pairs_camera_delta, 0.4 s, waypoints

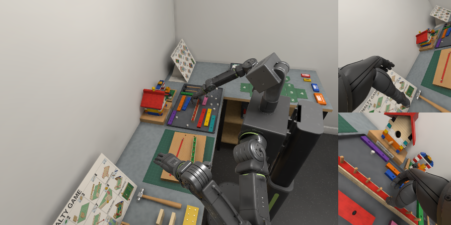R 214 -74 1586, 7 75 65, -95 -14 26, 28, tips 13 19 104, 20 60 106, 5 60 105, -8 34 56, -18 32 50. L 1 210 772, -16 55 82, 62 70 -34, 81, tips 13 10 103, 18 -89 104, 3 -90 105, -11 -90 102, -24 -88 86. Base. Camera 1845, -7 -75 -66

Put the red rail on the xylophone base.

R: position x=+4 y=+30 z=+26 rotation rx=-0.4 ry=-0.2 rz=+0.2 grip=+1 thumb thumb_x=+0 thumb_y=+0 thumb_z=+0 index index_x=+0 index_y=+0 index_z=+0 middle middle_x=+0 middle_y=+0 middle_z=-1 ring ring_x=+0 ring_y=+0 ring_z=+0 little little_x=+0 little_y=+0 little_z=-1 | L: position x=+0 y=+0 z=+0 | base forward=+0 left=+0 turn_left=+0.0
